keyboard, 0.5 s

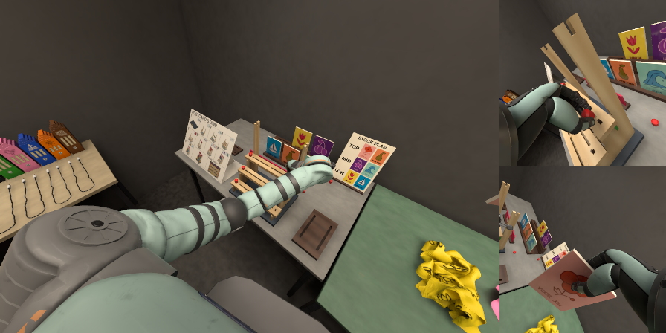R 503 167 165, 3 99 16, 23 -17 96, 3, tips 13 31 105, 21 46 106, 6 47 106. L 182 517 474, 14 96 22, 56 11 -82, 11, tips 13 -28 104, 20 -50 105, 6 -51 105. Base. Head 28 44. Camera 746, 0 70 71, 100 1 0

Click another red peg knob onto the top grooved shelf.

R> x3 L> d2 f8 w2 q4 l1 x11
